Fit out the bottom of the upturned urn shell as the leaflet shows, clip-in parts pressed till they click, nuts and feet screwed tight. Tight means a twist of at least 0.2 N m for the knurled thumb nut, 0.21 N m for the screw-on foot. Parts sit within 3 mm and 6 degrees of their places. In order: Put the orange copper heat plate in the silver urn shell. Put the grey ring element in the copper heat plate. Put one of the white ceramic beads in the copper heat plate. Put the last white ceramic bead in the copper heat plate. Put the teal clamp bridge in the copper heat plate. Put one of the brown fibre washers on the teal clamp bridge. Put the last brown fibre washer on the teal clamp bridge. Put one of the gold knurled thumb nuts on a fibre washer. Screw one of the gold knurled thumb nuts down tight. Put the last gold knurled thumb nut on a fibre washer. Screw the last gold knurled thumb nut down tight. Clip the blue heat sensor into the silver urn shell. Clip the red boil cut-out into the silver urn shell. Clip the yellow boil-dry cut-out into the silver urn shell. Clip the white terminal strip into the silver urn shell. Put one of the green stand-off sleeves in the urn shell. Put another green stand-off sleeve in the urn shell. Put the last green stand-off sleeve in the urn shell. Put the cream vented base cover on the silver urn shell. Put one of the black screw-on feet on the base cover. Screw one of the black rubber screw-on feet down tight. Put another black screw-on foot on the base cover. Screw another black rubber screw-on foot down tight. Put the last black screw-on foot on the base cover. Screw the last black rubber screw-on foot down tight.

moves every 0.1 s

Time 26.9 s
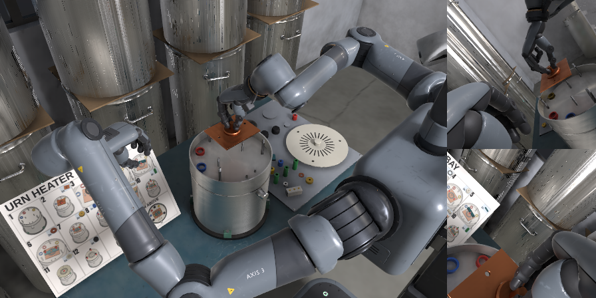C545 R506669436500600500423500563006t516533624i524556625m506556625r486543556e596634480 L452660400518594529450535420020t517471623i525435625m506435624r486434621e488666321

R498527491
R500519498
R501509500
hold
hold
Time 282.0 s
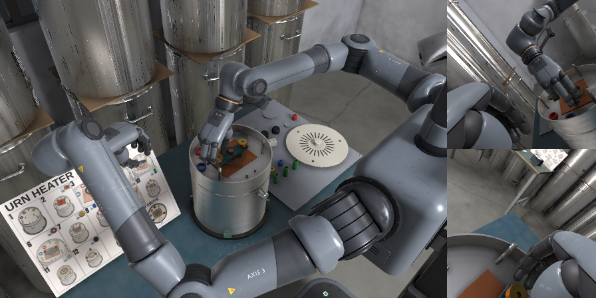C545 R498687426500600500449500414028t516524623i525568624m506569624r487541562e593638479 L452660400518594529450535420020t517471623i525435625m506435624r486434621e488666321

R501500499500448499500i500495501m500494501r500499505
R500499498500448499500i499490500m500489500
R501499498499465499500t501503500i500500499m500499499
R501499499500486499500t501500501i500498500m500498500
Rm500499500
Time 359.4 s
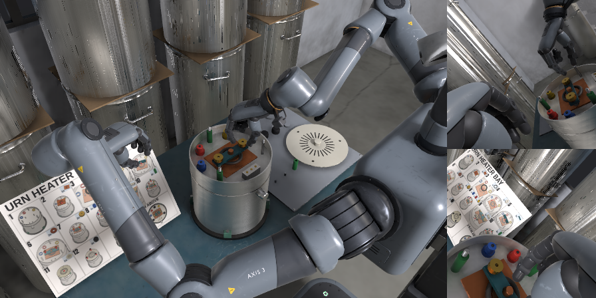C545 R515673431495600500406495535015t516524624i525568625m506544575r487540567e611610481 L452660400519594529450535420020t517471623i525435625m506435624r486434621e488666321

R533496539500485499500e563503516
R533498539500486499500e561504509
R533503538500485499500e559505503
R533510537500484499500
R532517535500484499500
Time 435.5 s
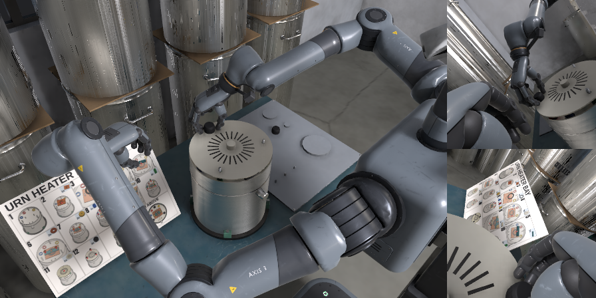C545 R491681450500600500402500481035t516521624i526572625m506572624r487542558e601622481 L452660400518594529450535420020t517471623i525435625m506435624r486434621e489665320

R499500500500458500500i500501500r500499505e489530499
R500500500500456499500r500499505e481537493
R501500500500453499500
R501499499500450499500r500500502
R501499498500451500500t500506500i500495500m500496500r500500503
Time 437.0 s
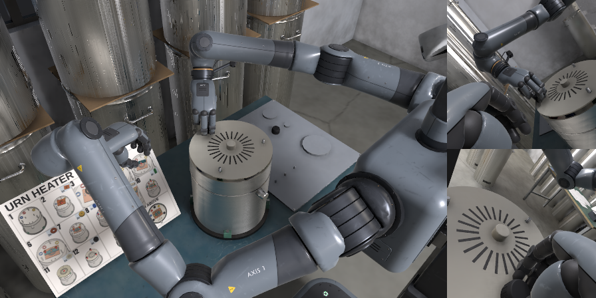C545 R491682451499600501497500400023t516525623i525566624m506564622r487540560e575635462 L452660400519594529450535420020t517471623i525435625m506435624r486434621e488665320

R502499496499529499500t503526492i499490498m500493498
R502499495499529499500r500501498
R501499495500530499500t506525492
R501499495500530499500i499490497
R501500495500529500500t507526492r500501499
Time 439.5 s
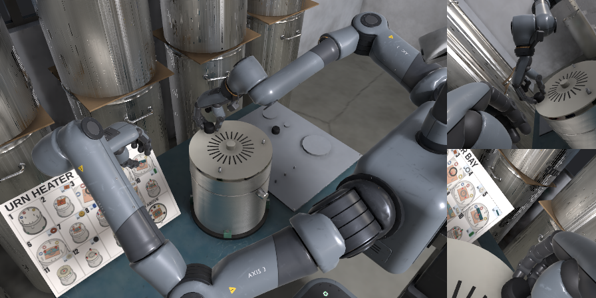C545 R491681452500600500408500539021t516528623i525567624m506563623r486543557e598624480 L452660400518594529450535420020t517471623i525435625m506435624r486434621e488666320

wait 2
Rt509521493i499490497m500494497
Rt504509498i500496499m500497499
Rt500499500i500501500m500501500
Rt500499500i500501500m500501500
Rt500499500i500502500m500502500
R500500499t501499500i500502500m500502500
Rt501497500i500504500m500504500
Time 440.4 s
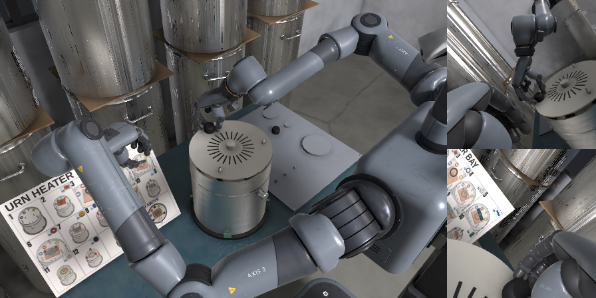C545 R491681451500600499408500540026t515525623i526569624m506566623r486543557e598624480 L452660400518594529450535420020t517471623i525435625m506435624r486434621e488666320

Rt501496500i500502500m500504500
hold
Rm500502501r500499504
R500499500i500501500m500502501r500498506
R500492499500501500500t501500500m500502501r500498507
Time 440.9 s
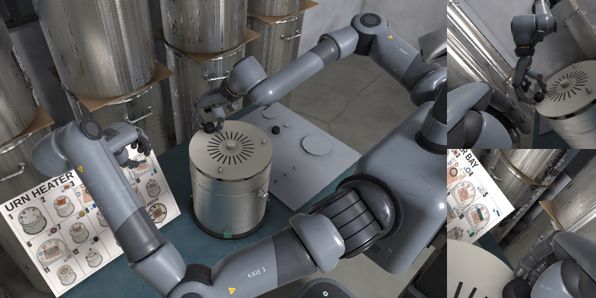C545 R491681451500600500408500540033t516521623i526571624m506570624r487542560e598624480 L452660400518594529450535420020t517471623i525435625m506435624r486434621e488666320

R501483499t501498501i500503501m500504501r500499505
R513479506m500504500r500499504
R528481514t500498500i500503500m500503500
R540487521t500499500i500501500
R545491524e547493515
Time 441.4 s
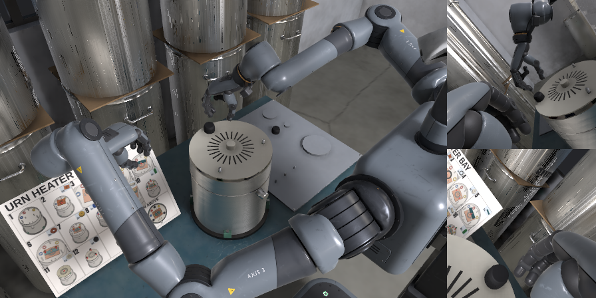C545 R502672456500600500409500541039t517519624i526575625m506575624r487540566e609620484 L452660400519594529450535420020t517471623i525435625m506435624r486434621e488666320

R545496526e548493511
R544501526e549496508
R541509528
R538516531
R532524533
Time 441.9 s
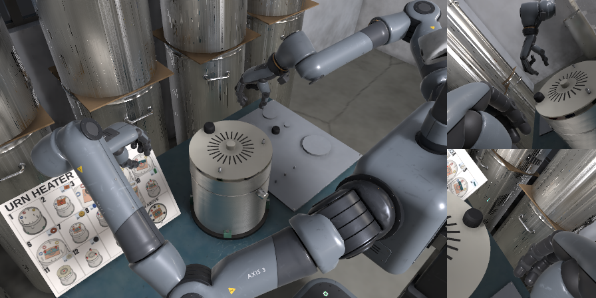C545 R525675471499600500409499541040t517518624i526575625m506575624r487540566e636620488 L452660400519594529450535420020t517471623i525435625m506435624r486434621e488666320

R526531533
R521535532
R517537532
R516538532
R517538531e513510499
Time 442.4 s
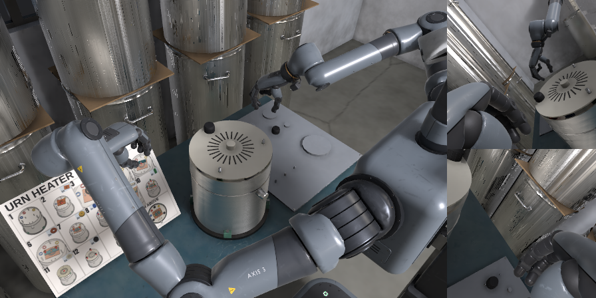C545 R536694489500600500409500541040t517518624i526575625m506575624r487540566e649627488 L452660400518594529450535420020t517471623i525435625m506435624r486434621e488666320

R517537531e511509499
R517537532e508510499
R517537531e507513500
R517537531500499500500e506514500
R517538531e504513500
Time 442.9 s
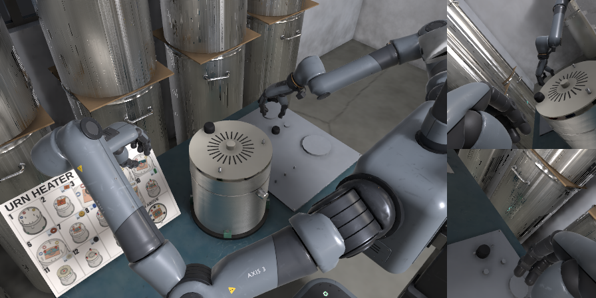C545 R546715507500600500408501540040t517518624i526575625m506575624r487540566e653633488 L452660400518594529450535420020t517471623i525435625m506435624r486434621e488665320

R517537531e499513501
R516535531
R515533528501500501500
R513527522
R508517515
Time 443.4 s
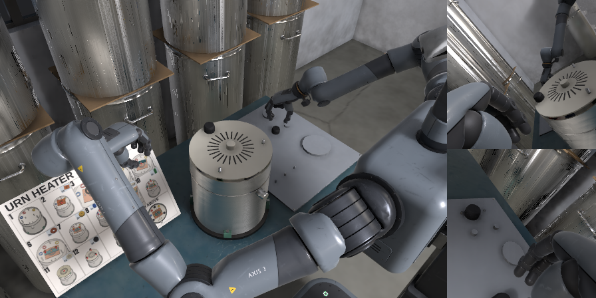C545 R554733522500600500408500539040t517518624i526575625m506575624r487540566e652640488 L452660400518594529450535420020t517471623i525435625m506435624r486434621e488665320

R504509508
hold
hold
hold
hold
R497506498 Le498504502
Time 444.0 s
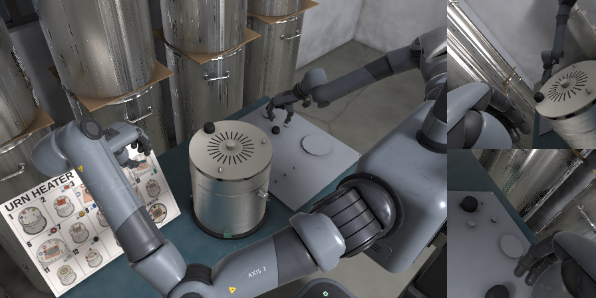C545 R555736524500600500408500539040t517518624i526575625m506575624r487540566e651642488 L452660400518594529450535420020t517471623i525435625m506435624r486434621e488665320

R494513497
R494519497
R495520498
R498520498
R500514500
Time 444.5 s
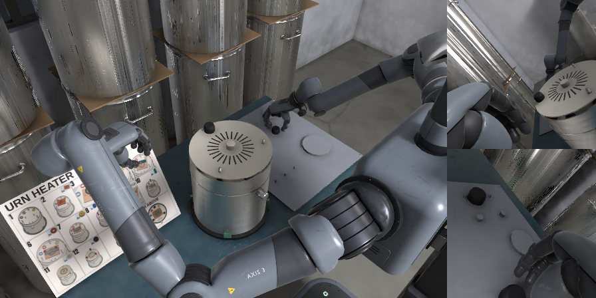C545 R553745522500600500408500540040t517518624i526575625m506575624r487540566e648650488 L452660400518594529450535420020t517471623i525435625m506435624r486434621e488666321

R500507500
hold
hold
Rt500504500i500496500m500498501
Rt500506500i499494500m500496501
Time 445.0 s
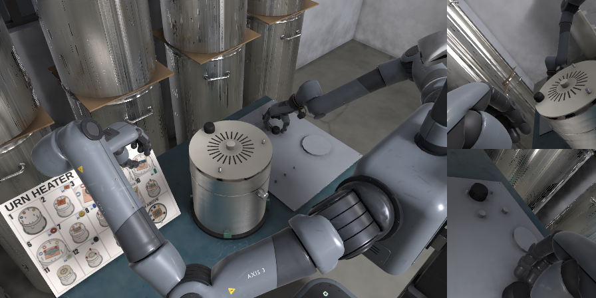C545 R553747523500600500408500540037t517520624i526573625m506574625r487540566e648651488 L452660400518594529450535420020t517471623i525435625m506435624r486434621e488666321

Rm500495500
Rt500505500i499494500m500494500
Rt500505500i499494500m500494500
Ri499494500m500495500
Rt500501499i500498499m500499499
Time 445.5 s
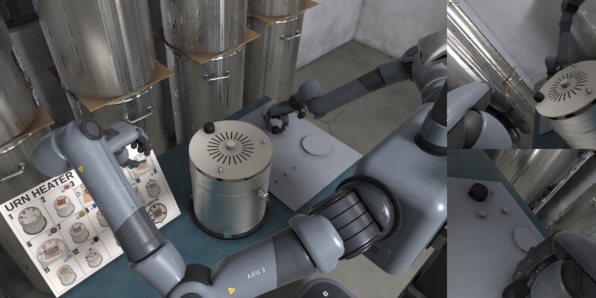C545 R553747523500600500408500540026t517524624i525566625m506567625r487540566e648651488 L452660400518594529450535420020t517471623i525435625m506435624r486434621e488666321

Rt501508498i500496498m500497498r500501499
Rt501514497i500494498m500495498r500500497
Rt502518496i499492498m500493498
Rt502516496r500500497
R500500500i499490498m500492497r500500497
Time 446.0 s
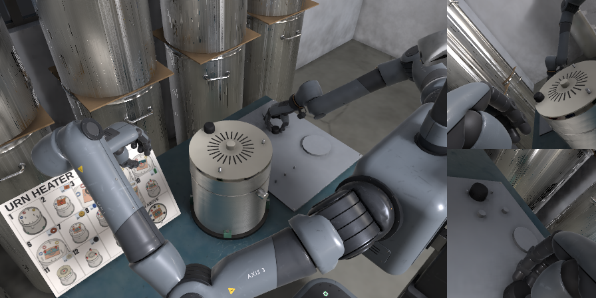C545 R553747523500600500408500540024t517527623i525567625m506567625r487540563e648651488 L452660400518594529450535420020t517471623i525435625m506435624r486434621e488666321

Rr500500497
Rr500500497
hold
R500498500r500501497
R500490500
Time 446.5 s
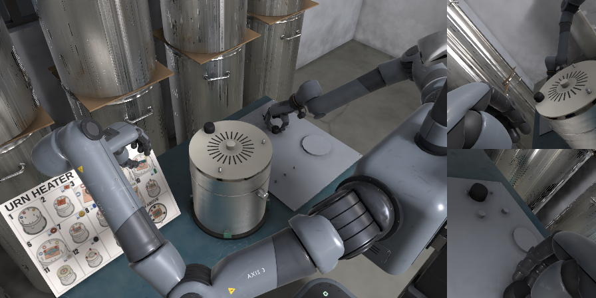C545 R553747523500600500408500540024t517526623i525566625m506567624r487541558e648651488 L452660400518594529450535420020t517471623i525435625m506435624r486434621e488666321

R500480499
R497469492r500501499
R492462484
R488460476
R484462469e502482500 Le500500500
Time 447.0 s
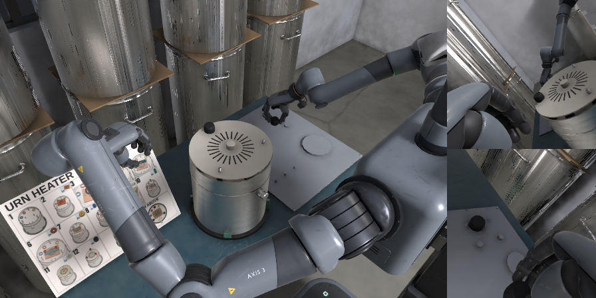C545 R549728514499600500408499540024t517526623i525566625m506566624r487542557e652642488 L452660400518594529450535420020t517471623i525435625m506435624r486434621e488666321

R482463466
R482463466
R483463466
R483463466
R483463466
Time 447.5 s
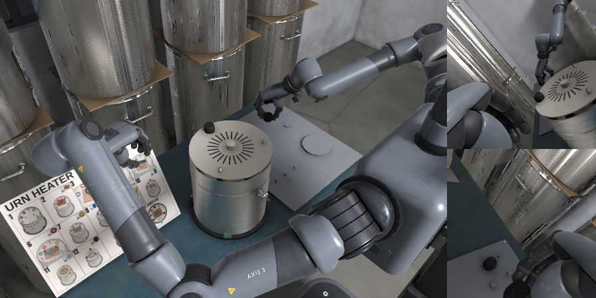C545 R539707496499600501408499540024t517526623i525566625m506566624r487542557e650635488 L452660400518594529450535420020t517471623i525435625m506435624r486434621e488666321

R482462466
R482462466e484484501
R482463466
R483463466
R483464466
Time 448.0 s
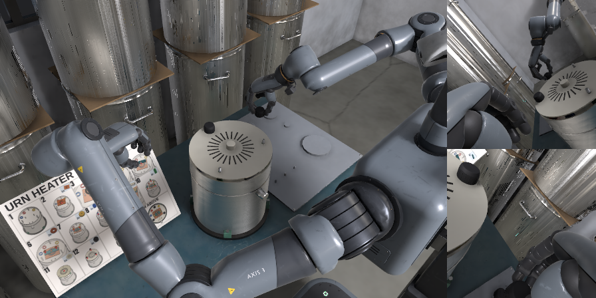C545 R529686477499600500408499540024t517526623i525566625m506566624r487542557e642628489 L452660400518594529450535420020t517471623i525435625m506435624r486434621e488666321

R482466464
R480469461
R480474458e466486496
R479479456e463486494
R479484454e460490492
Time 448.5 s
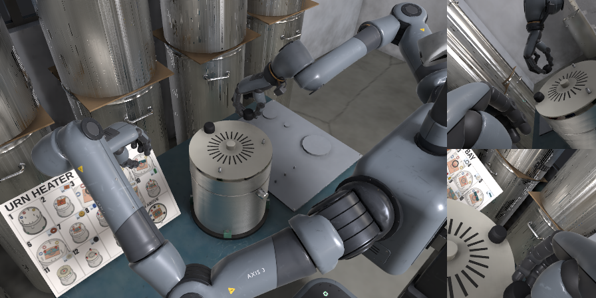C545 R518672454500600500408500540024t517526623i525566625m506566624r487542557e625621488 L452660400518594529450535420020t517471623i525435625m506435624r486434621e488666321

R479490453e459493490
R479495452e457495487
R479498452e456496483
R479500451e457497480
R479500452e459496477
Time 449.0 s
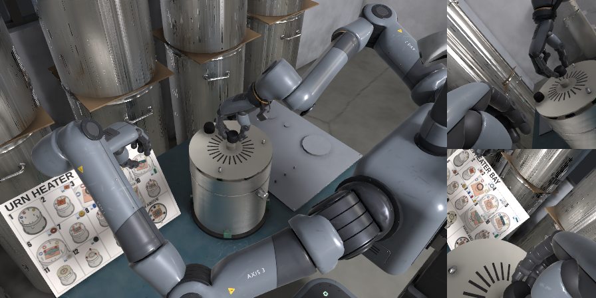C545 R506670427500600500408500540024t517526623i525566625m506566624r487542557e601618480 L452660400518594529450535420020t517471623i525435625m506435624r486434621e488666321

R480500454500500500500
R483501457
R488505470
R494509486
R498507496
